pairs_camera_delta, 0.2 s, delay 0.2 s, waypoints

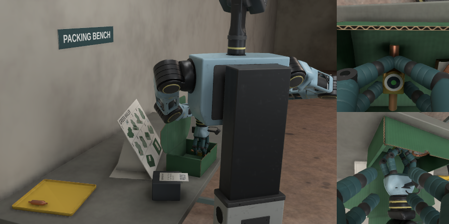R 311 56 1829, -75 65 13, 4 24 -97, 35, tips 19 -26 131, 19 26 131, -19 25 131, -19 -25 131. L 159 194 1838, -2 97 25, -41 22 -89, 0, tips 19 7 128, 19 -4 129, -19 -18 130, -19 20 131. Base. Camera 1493, 2 -97 -26

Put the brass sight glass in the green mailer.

R: position x=-1 y=+0 z=+0 grip=+1 thumb thumb_x=+0 thumb_y=+0 thumb_z=-1 index index_x=+0 index_y=+0 index_z=+0 middle middle_x=+0 middle_y=+0 middle_z=-1 ring ring_x=+0 ring_y=+0 ring_z=+0 | L: position x=-2 y=+29 z=+8 rotation rx=+0.6 ry=+0.1 rz=-0.3 thumb thumb_x=+0 thumb_y=-10 thumb_z=-5 index index_x=+0 index_y=+17 index_z=-11 middle middle_x=+0 middle_y=+23 middle_z=-10 ring ring_x=+0 ring_y=-24 ring_z=-10 | base forward=+0 left=+0 turn_left=+0.0
